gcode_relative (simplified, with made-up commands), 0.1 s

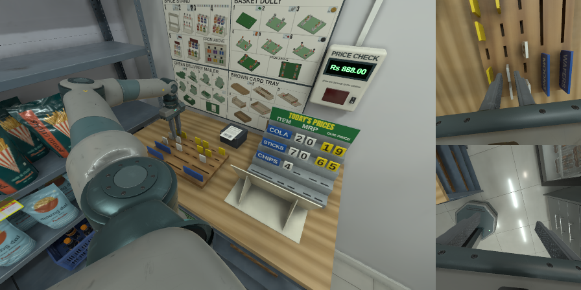R 457 -390 351, 0 0 -100, 0 -100 0, 128. L 312 821 80, -1 0 -100, -91 -42 1, 27. Base. Head 57 41. Camera 99 73 637, 41 64 -65, 84 -54 0

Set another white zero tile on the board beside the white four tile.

T2 G91 G1 X0.2 Y0.0 Z-3.6
